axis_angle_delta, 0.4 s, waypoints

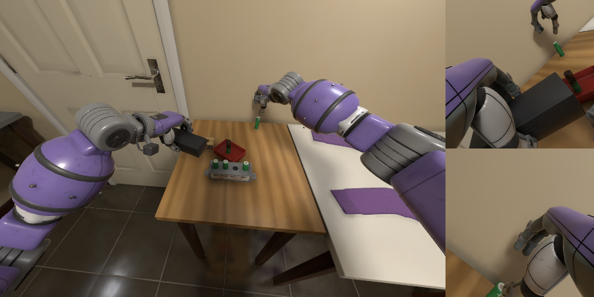R 777 -183 127, 35 1 -94, 93 4 35, 48, tips 15 15 125, 24 78 125, 7 78 125, -10 40 66. L 553 111 138, 29 -15 -94, -83 46 -33, 51, tips 15 -12 124, 21 -77 125, 4 -78 125, -12 -79 122. Camera 187 -3 449, 72 -2 -70, -3 -100 0

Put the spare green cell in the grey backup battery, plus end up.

right position: 1.3 -1.1 -1.7; rotation: -0.06 -0.89 -0.45 1.3; gripper: 4.8; thumb: 0.0 -0.1 0.0; ring: 0.0 0.0 0.0
left position: 0.0 0.0 0.0; gripper: 3.6; thumb: 0.0 -3.2 -0.7; index: 0.0 1.7 -0.3; middle: 0.0 1.0 -0.3; ring: 0.0 0.5 0.0
